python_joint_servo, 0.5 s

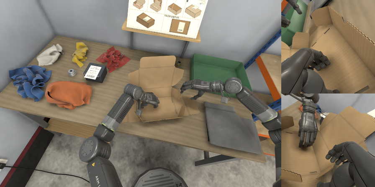R joints 75 51 -60 93 102 -52 -23, 569 -160 121, 8 31 -95, 56 77 30, 57, tips 15 10 124, 21 83 125, 4 83 125, -12 83 122, -28 85 109. L joints 71 25 -57 76 84 -74 -53, 571 60 19, 12 1 -99, 1 100 1, 63, tips 15 -8 124, 21 -86 126, 4 -85 125, -13 -86 122, -27 -88 109. Torso joints 197. Base. Camera 211 214 734, 54 -14 -83, -16 -99 6
right.servo_j([1.312, 0.897, -1.044, 1.619, 1.774, -0.916, -0.402])
right.gripper.move(0.057)
right.move_thumb(0.015, 0.010, 0.124)
right.move_index(0.021, 0.083, 0.125)
right.move_middle(0.004, 0.083, 0.125)
right.move_ring(-0.012, 0.083, 0.122)
right.move_little(-0.028, 0.085, 0.109)
left.servo_j([1.238, 0.431, -0.992, 1.330, 1.472, -1.291, -0.924])
left.gripper.move(0.063)
left.move_thumb(0.015, -0.008, 0.124)
left.move_index(0.021, -0.086, 0.126)
left.move_middle(0.004, -0.085, 0.125)
left.move_ring(-0.013, -0.086, 0.122)
left.move_little(-0.027, -0.088, 0.109)
torso.move(0.197)
base.move(0.000, 0.000, 0.000)

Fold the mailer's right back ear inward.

right.servo_j([1.291, 0.744, -0.965, 1.343, 2.047, -1.144, -0.957])
right.move_thumb(0.015, 0.011, 0.124)
left.servo_j([1.235, 0.425, -1.012, 1.322, 1.449, -1.291, -0.918])
left.gripper.move(0.065)
left.move_index(0.021, -0.090, 0.125)
